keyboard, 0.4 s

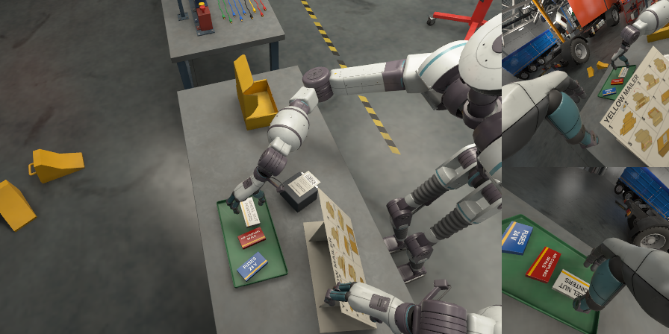R -108 1268 721, 1 100 0, -97 1 -26, 80, tips 22 8 153, 30 108 155, 6 108 154. L 193 984 249, -16 98 8, 88 18 -44, 90, tips 21 -3 153, 30 -113 155, 6 -113 154. Base. Camera 2149, -6 81 58, 100 8 0

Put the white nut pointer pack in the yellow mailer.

R> d2 f35 w2 q1 x1
